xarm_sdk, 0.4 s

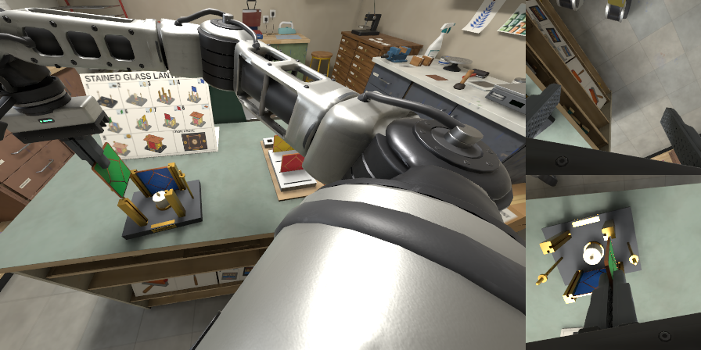R 515 -74 219, 0 0 -100, 60 80 0, 2. L 237 149 300, 0 0 -100, 0 100 0, 110. Base. Head -53 47. Camera 88 -64 462, 41 -55 -73, -80 -60 0
right.set_servo_cartesian([514.8, -74.3, 219.2, -179.9, 0.2, 143.1])
right.set_gripper_position(18)
left.set_servo_cartesian([237.2, 148.6, 299.9, -179.9, 0.1, -179.8])
left.set_gripper_position(850)
base.move(0.0, 0.0, 0.0)
head.move(-53.0, 46.7)

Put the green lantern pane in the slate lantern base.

right.set_servo_cartesian([515.0, -74.3, 209.6, -179.9, 0.2, 143.1])
right.set_gripper_position(2)
left.set_servo_cartesian([237.1, 148.5, 299.9, -179.9, 0.1, -179.9])
head.move(-52.8, 46.7)
